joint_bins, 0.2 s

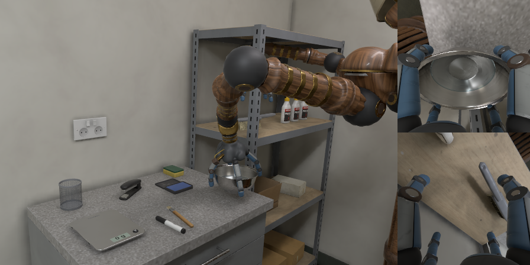R joints 32 109 -88 67 107 -99 -53, 815 -210 1251, 0 0 -100, 0 100 0, 195, tips 0 -110 179, 109 0 179, 0 109 179, -109 0 179. L joints 76 105 -110 128 -78 50 95, 514 309 969, 4 -31 -95, 62 75 -22, 182, tips 0 100 180, 102 0 179, -2 -101 179, -99 2 179. Torso joints 337. Camera -247 1281 1417, 70 -69 -21, -70 -72 3

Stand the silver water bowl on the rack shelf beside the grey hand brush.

128 128 128 128 128 128 128 255 128 128 128 128 128 128 128 128 128 128 128 128 126 128 130 125 132 130 127 218 127 128 128 128 128 128 128 128 128 128 128 128 128
